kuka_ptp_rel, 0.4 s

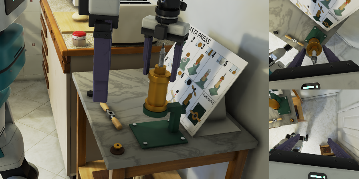R joints -15 130 25 105 -51 85 -152, 393 -344 372, 0 0 -100, 0 -100 0, 128. L joints 97 5 -95 59 -82 89 -64, 552 17 225, 0 0 -100, 89 -46 0, 77. Torso joints 386. Base. Camera 416 -943 658, 6 89 -45, 100 -3 8

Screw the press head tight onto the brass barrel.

L: PTP_REL {A1 0.73, A2 -0.24, A3 -1.29, A4 -0.26, A5 1.12, A6 -0.52, A7 46.94}
